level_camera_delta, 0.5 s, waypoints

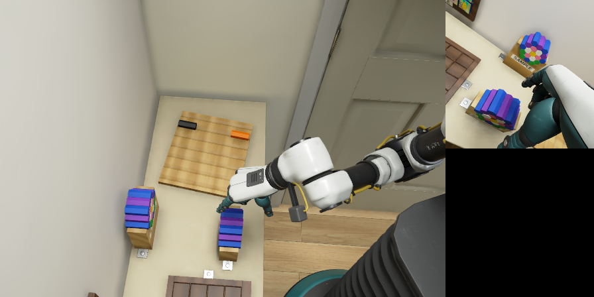R 67 860 378, -1 100 -6, -100 -1 6, 66, tips 15 -9 124, 15 101 125, 6 44 74, -10 41 65, -21 39 59. Camera 1040, 2 85 53, 100 -2 0

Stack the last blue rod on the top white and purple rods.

R512493489500500500506t501497499i501505499m500500499r500500500l500501499
